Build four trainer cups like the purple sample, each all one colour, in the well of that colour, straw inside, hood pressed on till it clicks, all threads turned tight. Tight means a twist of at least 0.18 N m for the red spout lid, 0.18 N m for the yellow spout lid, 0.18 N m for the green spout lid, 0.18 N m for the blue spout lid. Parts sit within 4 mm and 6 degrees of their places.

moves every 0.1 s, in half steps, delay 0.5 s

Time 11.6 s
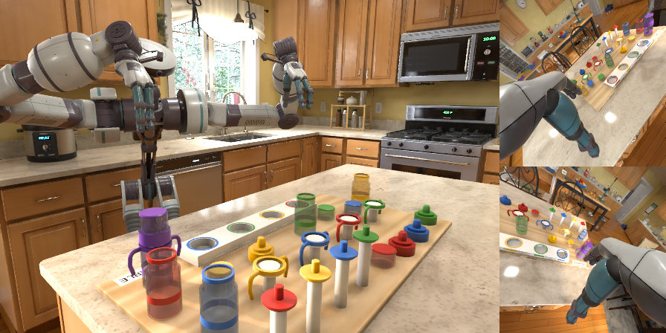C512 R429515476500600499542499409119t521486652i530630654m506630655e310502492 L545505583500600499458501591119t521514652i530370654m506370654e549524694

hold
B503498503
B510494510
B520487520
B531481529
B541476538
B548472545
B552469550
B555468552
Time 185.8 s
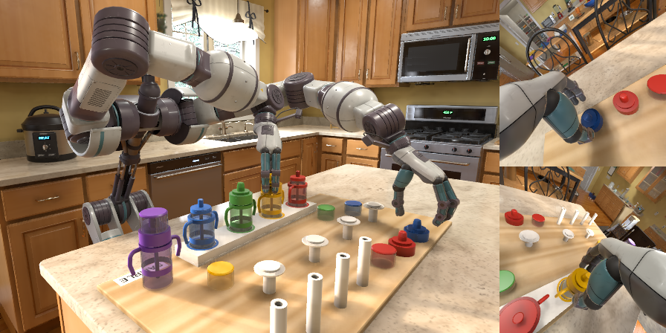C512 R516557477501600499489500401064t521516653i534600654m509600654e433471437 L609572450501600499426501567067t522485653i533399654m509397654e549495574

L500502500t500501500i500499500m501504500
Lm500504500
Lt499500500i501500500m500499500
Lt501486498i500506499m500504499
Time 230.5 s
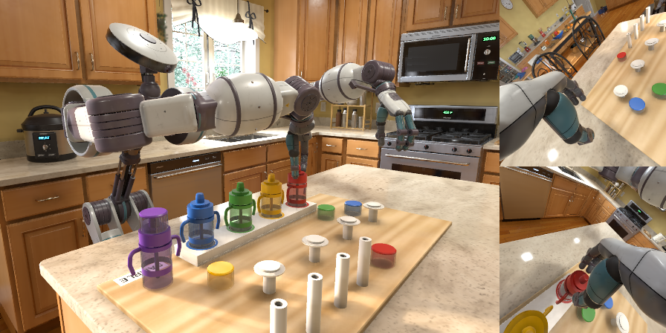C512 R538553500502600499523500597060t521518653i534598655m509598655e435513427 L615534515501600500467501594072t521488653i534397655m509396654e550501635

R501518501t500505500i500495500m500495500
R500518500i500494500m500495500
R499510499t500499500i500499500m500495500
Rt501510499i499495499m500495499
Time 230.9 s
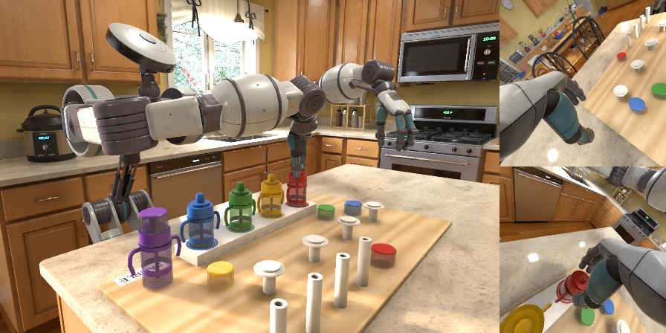C512 R538553500501600499521500598060t521518653i534598655m509598655e435513428 L615534515501600499467501594072t521488653i534397655m509396654e550501635

Rt502525496i499489498m499490497
R500506500500514500500t504537491i498483496m499485495
R500510500500530500500t504536491i498483496m499484495e477488484
R499510499500550500500t504537490i498481496m499482495e463470475
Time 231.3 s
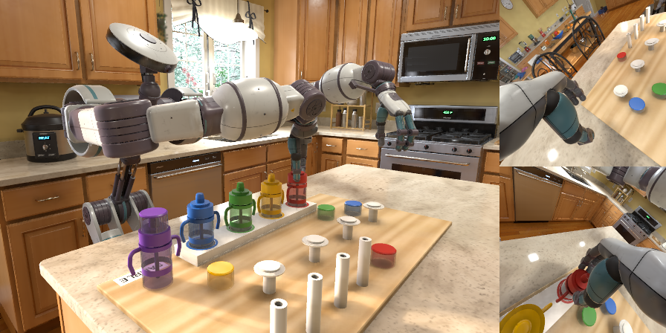C512 R538556501500600499521500598053t521520653i534593655m509593655e435514427 L615534515500600499467501594072t521488653i534397655m509396654e550501635

R499512499500570500500
R497512500500578500500
R497512500501574499500
R499514499501570499500e467432494
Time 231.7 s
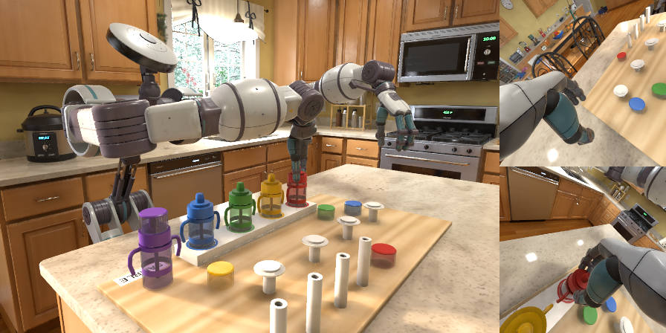C512 R538556501500600499531501595049t521522653i534592654m509592654e433513426 L615534515500600499467501594072t521488653i534397655m509396654e550501635

R500514500500568500500e480426503
R499516501500566500500e493462504
R499516501500566500500e504516498
R499516499499570501500e518548498
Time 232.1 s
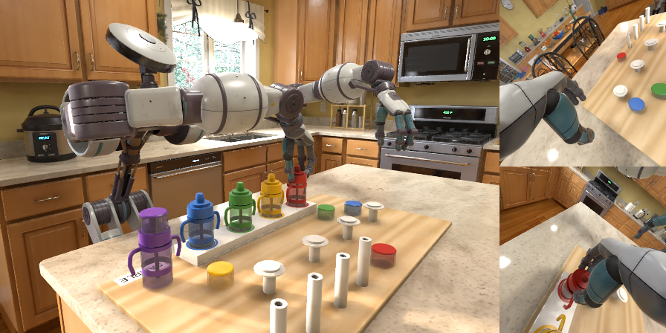C512 R538556501500600499574500567049t520523653i534592654m508592654e424503421 L615534515501600499467501594072t521488653i534397655m509396654e550501635

R499516499499576501500e533528512
R499516501497584500500e545494529
R500516503496592502500e560478544
R499516501497600503500e574472559
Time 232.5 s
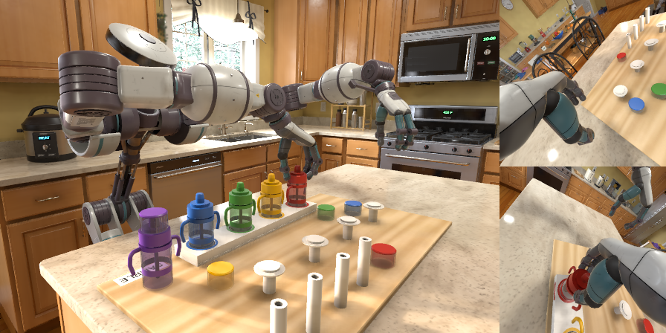C512 R537556501501600500597499524049t520523653i534592654m508592654e422495422 L615533515501600499467501594072t521488653i534397655m509396654e550501635

R500516500497604503500e582474570
R500516500497604503500e585486576
R501516501497606503500e584482583
R500516503497606503500e576434603
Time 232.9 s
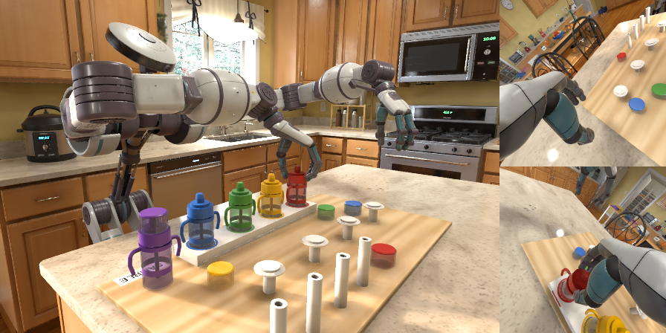C512 R538556501501600501594499465049t521523653i534592654m508592654e430495426 L615533515501600500467501594072t521488653i534397655m509396654e550500635

R500516503497604506500e562402614
R501516501499602504500e558450596
R503514500499596504500e552534552
R501516499500584503500
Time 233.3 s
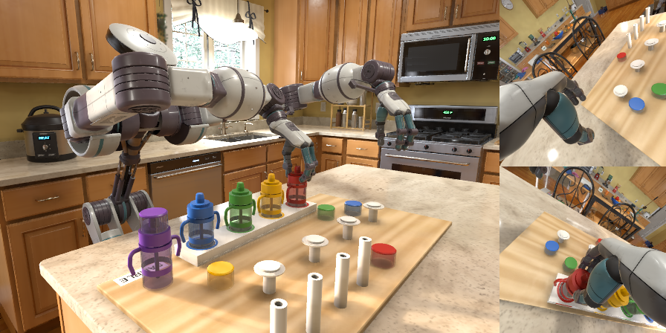C512 R538556501502600501543500410049t521523653i534592654m508591654e446490441 L615533515501600499467501594072t521488653i534397655m509396654e550501635

R501516499500560503500
R500514500500528503500
R500514500500508503500
hold
